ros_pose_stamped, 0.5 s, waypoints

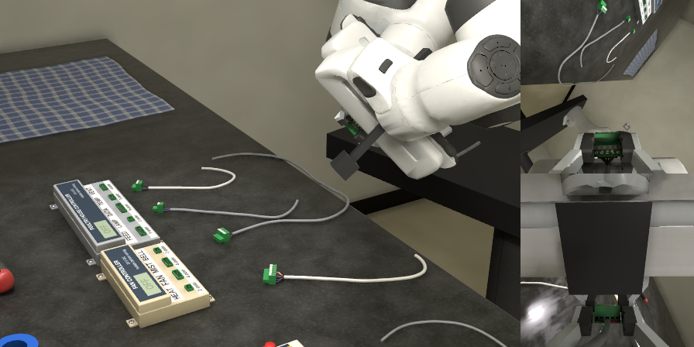R 680 90 220, 89 24 -40, 46 -52 72, 28. L 702 98 212, -13 -85 -52, 46 -51 73, 24. Camera 1434 773 598, -58 -70 -42, -76 65 -2
right_pose: {position: {x: 0.6802, y: 0.0898, z: 0.2202}, orientation: {x: 0.698, y: 0.459, z: 0.522, w: 0.171}}
right_gripper: {position: 0.0276}
left_pose: {position: {x: 0.7023, y: 0.0975, z: 0.2116}, orientation: {x: 0.853, y: 0.176, z: -0.171, w: 0.461}}
left_gripper: {position: 0.0242}

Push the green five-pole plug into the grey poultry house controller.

right_pose: {position: {x: 0.6803, y: 0.0897, z: 0.2200}, orientation: {x: 0.699, y: 0.459, z: 0.522, w: 0.170}}
right_gripper: {position: 0.0000}
left_pose: {position: {x: 0.7021, y: 0.0975, z: 0.2117}, orientation: {x: 0.853, y: 0.176, z: -0.172, w: 0.461}}
left_gripper: {position: 0.0382}
